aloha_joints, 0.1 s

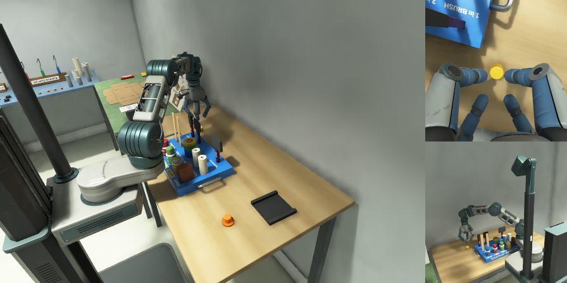R joints 12 -58 48 58 0 73 -16, 573 328 103, 0 0 -100, 47 88 0, 45, tips 0 -32 157, 32 0 157, 0 32 157, -32 0 158. Torso joints 573. Base. Camera 133 -776 676, 35 77 -53, 88 -46 -8
[0.207, -1.009, 0.841, 1.020, -0.003, 1.283, -0.280, 0.28, 0.000, -0.032, 0.157, 0.032, 0.000, 0.157, 0.000, 0.032, 0.157, -0.032, 0.000, 0.158, 0.573, 0.000, 0.000, 0.000]

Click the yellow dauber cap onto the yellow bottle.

[0.222, -1.022, 0.897, 1.052, -0.016, 1.188, -0.278, 0.28, 0.000, -0.032, 0.157, 0.032, 0.000, 0.157, 0.000, 0.031, 0.158, -0.032, 0.000, 0.158, 0.573, 0.000, 0.000, 0.000]
